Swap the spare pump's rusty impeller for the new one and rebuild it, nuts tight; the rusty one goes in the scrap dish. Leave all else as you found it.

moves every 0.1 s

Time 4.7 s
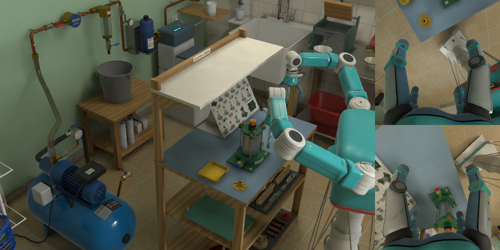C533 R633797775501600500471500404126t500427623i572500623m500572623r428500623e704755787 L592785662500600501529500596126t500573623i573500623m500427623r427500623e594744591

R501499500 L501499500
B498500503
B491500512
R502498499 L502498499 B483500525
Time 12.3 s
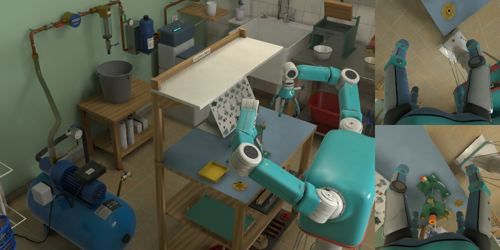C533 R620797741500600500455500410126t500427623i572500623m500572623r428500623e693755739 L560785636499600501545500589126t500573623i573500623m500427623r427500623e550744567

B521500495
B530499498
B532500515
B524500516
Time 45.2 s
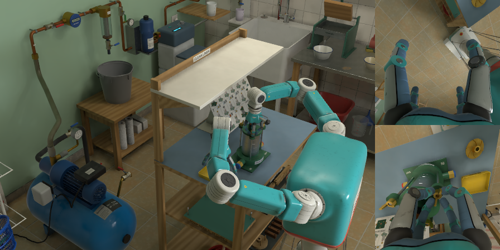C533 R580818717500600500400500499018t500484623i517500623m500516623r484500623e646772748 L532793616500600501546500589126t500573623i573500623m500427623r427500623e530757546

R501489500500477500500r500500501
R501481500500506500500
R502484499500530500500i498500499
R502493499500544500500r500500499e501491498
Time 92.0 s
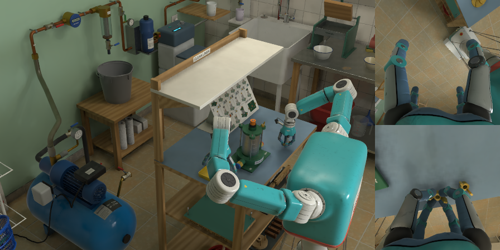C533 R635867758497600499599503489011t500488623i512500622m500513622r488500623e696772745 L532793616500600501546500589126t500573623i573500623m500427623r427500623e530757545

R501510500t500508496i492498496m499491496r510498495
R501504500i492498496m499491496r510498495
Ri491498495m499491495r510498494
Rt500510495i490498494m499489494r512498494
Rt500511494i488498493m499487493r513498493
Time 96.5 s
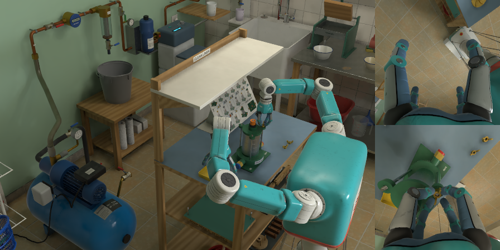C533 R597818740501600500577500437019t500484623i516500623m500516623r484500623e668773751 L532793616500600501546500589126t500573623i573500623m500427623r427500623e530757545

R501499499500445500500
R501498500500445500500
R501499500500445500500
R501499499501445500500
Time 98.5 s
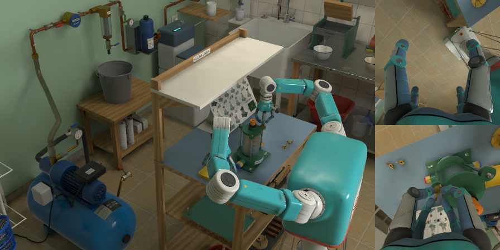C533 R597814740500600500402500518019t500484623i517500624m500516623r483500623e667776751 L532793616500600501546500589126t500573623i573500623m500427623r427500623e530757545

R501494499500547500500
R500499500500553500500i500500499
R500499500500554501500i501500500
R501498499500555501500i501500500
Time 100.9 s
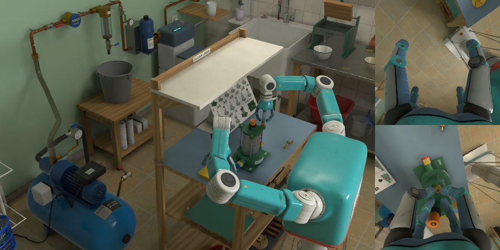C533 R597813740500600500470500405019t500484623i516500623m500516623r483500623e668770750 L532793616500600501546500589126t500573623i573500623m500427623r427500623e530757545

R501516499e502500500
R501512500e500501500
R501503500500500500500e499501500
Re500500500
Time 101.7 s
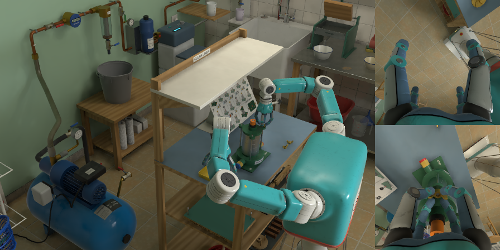C533 R597818740501600500474500403019t500484623i516500623m500516623r483500623e668770750 L532793616500600501546500589126t500573623i573500623m500427623r427500623e530757545

R501499499500446500500
R501499499501445500500
R501499500501445500500
R502499500500444500500
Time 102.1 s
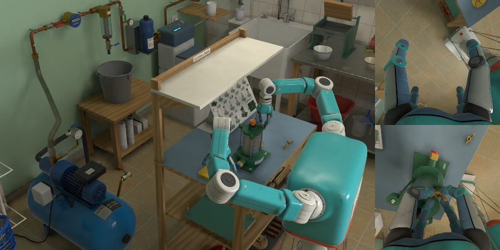C533 R596818740500600500553500415020t500483623i516500623m500517623r484500623e668771750 L532793616500600501546500589126t500573623i573500623m500427623r427500623e530757545

R502499500500444500500
R501499500500445500500m500499501
R501499500500445500500e500500500
R501498500501444500500
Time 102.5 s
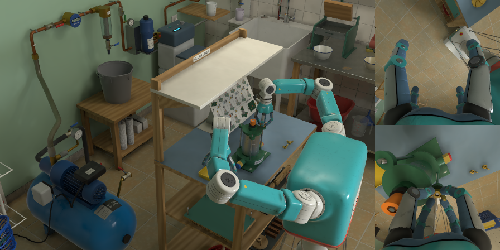C533 R597818740500600500598500482020t500483623i516500623m500516624r484500623e668772751 L532793616500600501546500589126t500573623i573500623m500427623r427500623e530757545

R501499500501444500500
R501499500500444500500
R501499500500444500500
R501499500500444500500t500501499m500500499
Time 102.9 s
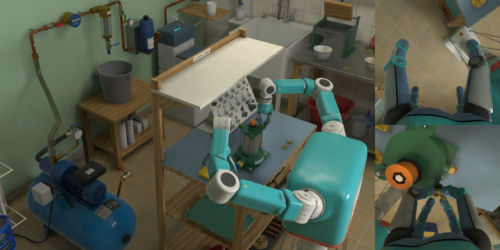C533 R597818740500600500580500560020t500483624i516500623m500516624r484500623e668774751 L532793616500600501546500589126t500573623i573500623m500427623r427500623e530757545

R500499500500443500500e500500500
R501499500500444500500
R501499499501445500500m500501500
R501499499501444500500
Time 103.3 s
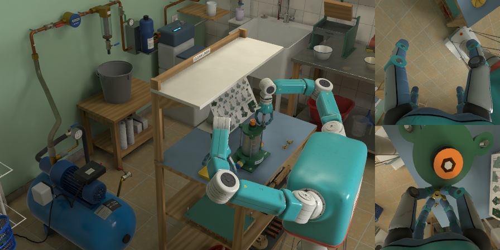C533 R597818740499600500509500600020t500483623i516500623m500516623r484500623e668774751 L532793616500600501546500589126t500573623i573500623m500427623r427500623e530757545

R501499500500444499500
R501499500500444499500
R501499500500444500500t500501500
R502499500500444500500e501500500
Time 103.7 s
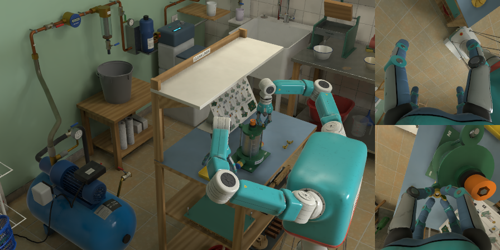C533 R597818740500600500432500573020t500483623i516500623m500517623r484500623e668776751 L532793616500600501546500589126t500573623i573500623m500427623r427500623e530757545

R501498500501444500500
R501497500501449500500
R501489500500476500500
R501481500500506500500m500499500
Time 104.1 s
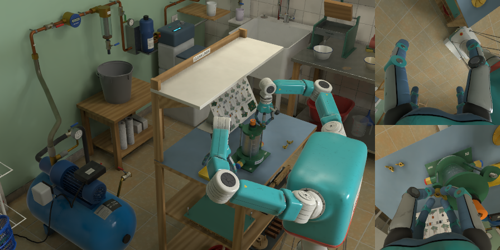C533 R597818740500600500402500518020t500484623i516500623m500517623r484500623e668776751 L532793616500600501546500589126t500573623i573500623m500427623r427500623e530757545

R500484500500531500500
R501493499500547500500
R501499499500554501500
R501499499500555501500
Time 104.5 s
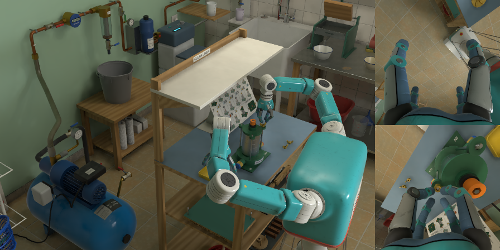C533 R597813740500600500430500572019t500484623i516500623m500516623r484500623e667774751 L532793616500600501546500589126t500573623i573500623m500427623r427500623e530757545

R501498500499555500500t500499500e502495499
R500498500499555500500
R500499500500555500500
R501499499500555500500
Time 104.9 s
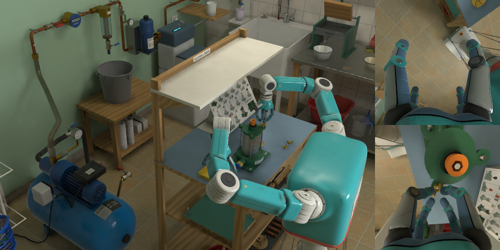C533 R597813740500600500505500600020t500483623i516500623m500516623r484500623e667773751 L532793616500600501546500589126t500573623i573500623m500427623r427500623e530757545

R501499499500555501500
R501499499500555501500
R501498500500555500500e501495499
R501498500500555500500
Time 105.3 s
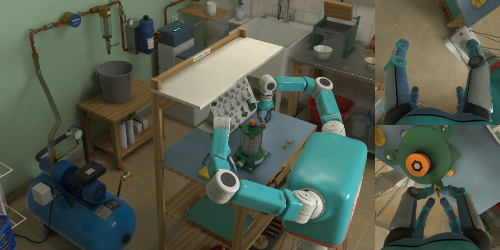C533 R597813740500600500577500564020t500483623i516500623m500516623r484500623e668771750 L532793616500600501546500589126t500573623i573500623m500427623r427500623e530757545

R501499499500555500500
R501499499500555500500
R500499500500555501500
R500499500500555501500
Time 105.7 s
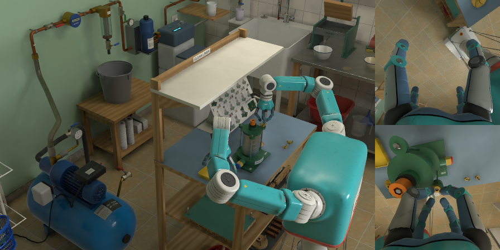C533 R597813740500600500599500488020t500483623i516500623m500516623r484500623e668771750 L532793616500600501546500589126t500573623i573500623m500427623r427500623e530757545

R501498499500555500500
R501498499500555500500e502496499
R501499500500555500500
R501499500499555500500
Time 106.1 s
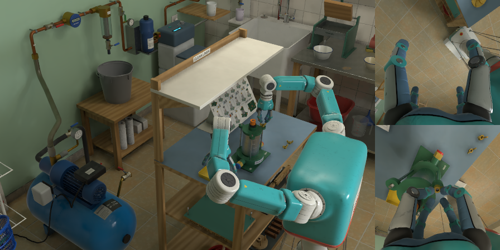C533 R597813740500600500567500426020t500483623i516500623m500516623r484500623e668769750 L532793616500600500546500589126t500573623i573500623m500427623r427500623e530757545

R501498500499555500500
R500498499500555500500
R500499499500555500500e501496499
R501501499500551500500
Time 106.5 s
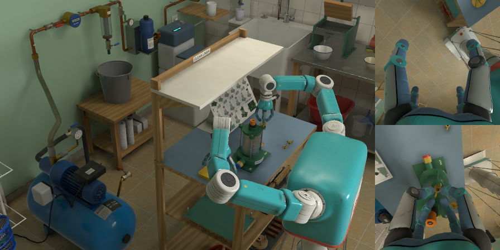C533 R597813740501600499480500402020t500483623i516500623m500516623r484500623e668768750 L532793616500600501546500589126t500573623i573500623m500427623r427500623e530757545

R501508500500532500500
R501516500500512500500
R501512500
R501504499
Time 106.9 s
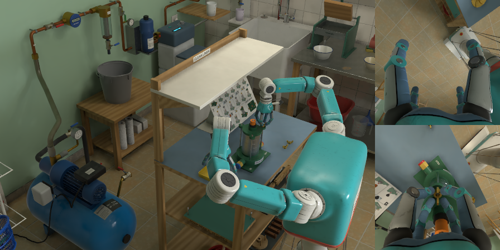C533 R597818740501600499453500412020t500483623i516500623m500516623r484500623e669769750 L532793616500600501546500589126t500573623i573500623m500427623r427500623e530757545

hold
hold
R500498500500478500500
R500498500501456500500
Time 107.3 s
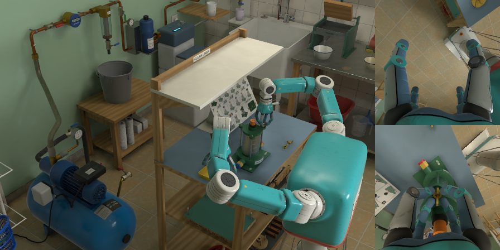C533 R597818740501600499457500410020t500483623i516500623m500516623r484500623e669770750 L532793616500600501546500589126t500573623i573500623m500427623r427500623e530757545

R501499500501448500500
R501499500500447500500
R501499500500447500500e501500500
R501499500500447500500
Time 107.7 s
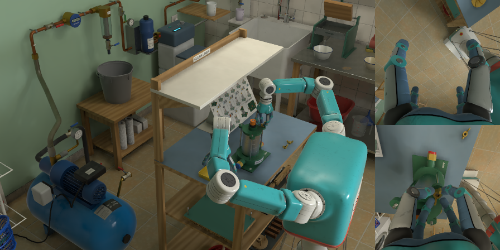C533 R597818740500600500541500409020t500483623i517500623m500516623r483500623e668770750 L532793616500600501546500589126t500573623i573500623m500427623r427500623e530757545

R501499500500447500500
R501499500500447500500
R501499499500447500500
R501499499501446500500
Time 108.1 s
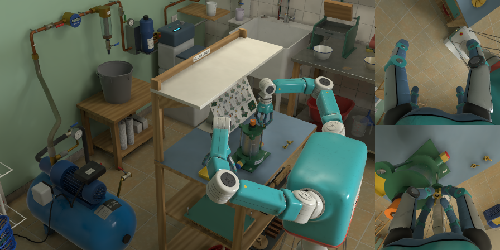C533 R597818740500600500594500465020t500483623i517500623m500516623r483500623e668772751 L532793616500600501546500589126t500573623i573500623m500427623r427500623e530757545

R501499500501447500500i499500500r501500499e501500500
R501499500500447500500
R501498500500447500500
R501499500500447500500
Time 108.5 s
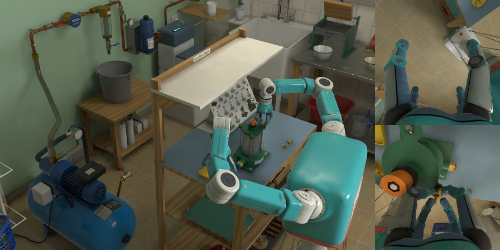C533 R597818740500600500591500542019t500483623i517500623m500516623r483500623e668772751 L532793616500600501546500589126t500573623i573500623m500427623r427500623e530757545

R501499499500447500500
R501498499501447500500r502500500
R501499500501447500500e500500500
R501499500501448500500
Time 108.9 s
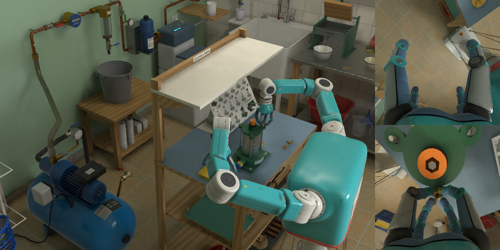C533 R597818740500600500543500591020t500483623i516500623m500516623r484500623e668773751 L532793616500600501546500589126t500573623i573500623m500427623r427500623e530757545

R501498500500447500500i500500499
R501499500500447499500
R501499500500447499500
R501499500500447500500
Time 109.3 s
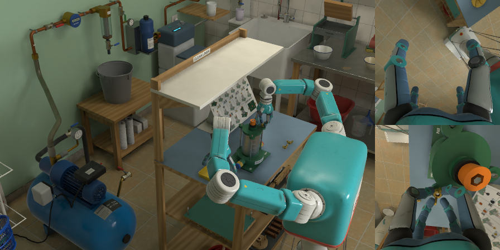C533 R597818740500600500457500590020t500483623i517500623m500516623r484500623e668774751 L532793616500600501546500589126t500573623i573500623m500427623r427500623e530757545

R501499500500447500500i499500500e501500500
R501498500500447500500
R500498500500447500500
R500497499500452500500r499500500
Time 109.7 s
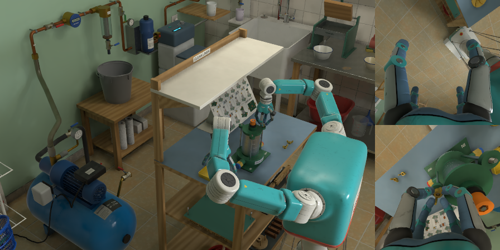C533 R597818740500600499406500533020t500483623i518500623m500516623r484500623e668775751 L532793616500600501546500589126t500573623i573500623m500427623r427500623e530757545

R501489499501477500500
R501481499500506500500i498500499
R501484499500531500500
R501493500500548500500i499500500
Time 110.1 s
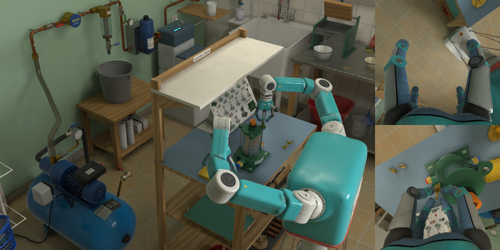C533 R597813740500600500405500533020t500483623i516500623m500516623r484500623e667774751 L532793616500600501546500589126t500573623i573500623m500427623r427500623e530757545

R501499500500554500500e502495499
R501499500500555501500
R501498499500555501500
R501499499500555500500
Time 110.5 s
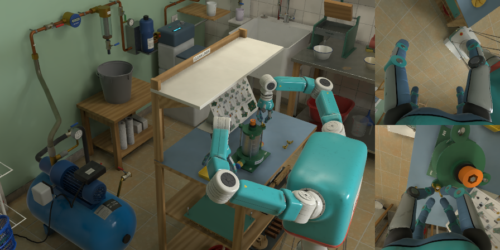C533 R597813740500600500450500587020t500483623i516500623m500516623r484500623e668772751 L532793616500600501546500589126t500573623i573500623m500427623r427500623e530757545

R500499499500555500500
R500499500500555501500
R501498500500555501500
R502498499499555500500e501496499
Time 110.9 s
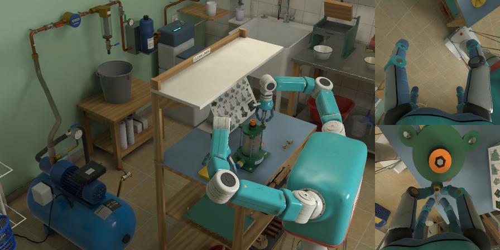C533 R597813740500600501539500592020t500483623i516500623m500516623r484500623e668772751 L532793616500600501546500589126t500573623i573500623m500427623r427500623e530757545

R501499499499556500500
R500499500500556500500
R501499500500555500500
R501499499500554500500e501496499
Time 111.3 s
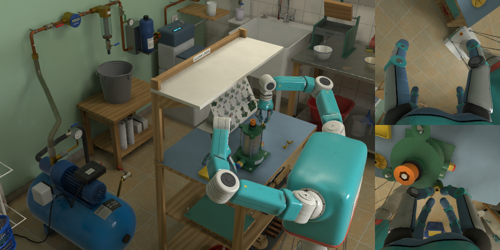C533 R597813740500600500594500533020t500483623i516500623m500516623r484500623e668771750 L532793616500600501546500589126t500573623i573500623m500427623r427500623e530757545

R501498499500555501500
R500498500500555501500
R501499500500555500500
R501499500500556500500
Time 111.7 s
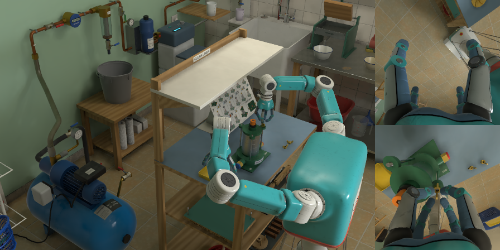C533 R597813740500600500589500454020t500483623i516500623m500516623r484500623e668769750 L532793616500600501546500589126t500573623i573500623m500427623r427500623e530757545

R501498499500555500500
R501498499500555500500e500496499
R501499499500554500500
R500499500499555500500
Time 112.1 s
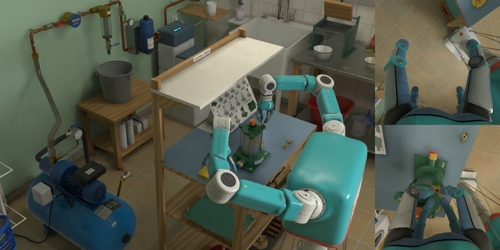C533 R597813740500600500526500403020t500483623i516500623m500516623r484500623e668768750 L532793616500600501546500589126t500573623i573500623m500427623r427500623e530757545

R500499500499555501500
R501500500500551500500
R501508499500532500500
R501516499500512500500e501501500
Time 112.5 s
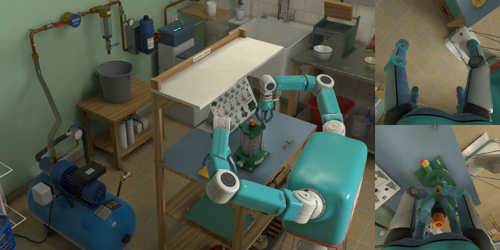C533 R597815740500600500459500409020t500483623i516500623m500516623r484500623e669768750 L532793616500600501546500589126t500573623i573500623m500427623r427500623e530757545

R501513500
hold
hold
hold
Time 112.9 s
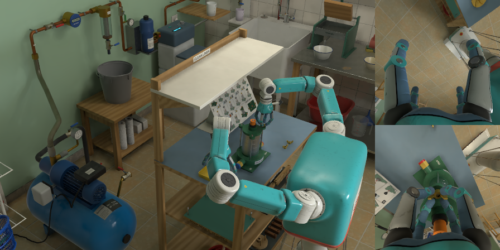C533 R597818740500600500457500410020t500483623i516500623m500516623r484500623e669768750 L532793616500600501546500589126t500573623i573500623m500427623r427500623e530757545

R501499500500476500500
R500499499500453500500
R500499499501445500500
R501498500501445500500
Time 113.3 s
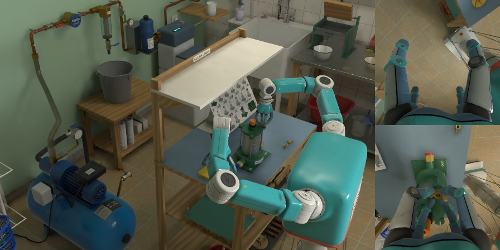C533 R596818740500600500521500402020t500483623i516500623m500516623r484500623e669769750 L532793616500600501546500589126t500573623i573500623m500427623r427500623e530757545

R502498500500445500500t500501500
R501499500500444500500
R501499500501444500500e500500500
R501499500501444500500
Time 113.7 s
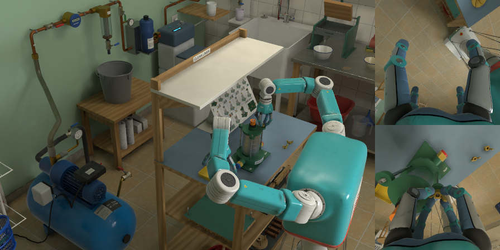C533 R596818740500600500587500450020t500483623i516500623m500516623r484500623e668770750 L532793616500600501546500589126t500573623i573500623m500427623r427500623e530757545

R502498500500444500500
R502499500500444500500
R501499500500444500500t500501500m500501500
R501499499501444500500
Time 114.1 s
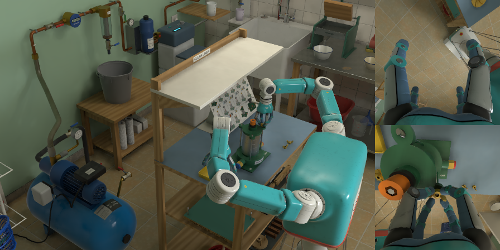C533 R597818740500600500595500530020t500483623i516500623m500516623r484500623e669771750 L532793616500600501546500589126t500573623i573500623m500427623r427500623e530757545

R501499500501445500500e500500500
R501499500500444500500
R500498499500444499500
R501499499500444499500
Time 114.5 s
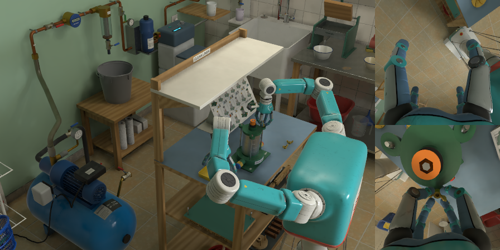C533 R597818740500600500542500591020t500483624i516500623m500517623r484500623e668772751 L532793616500600501546500589126t500573623i573500623m500427623r427500623e530757545

R501499500500444500500
R501499499500444500500t500501499m500499500e501500500
R501499499500445500500
R501499500500444500500
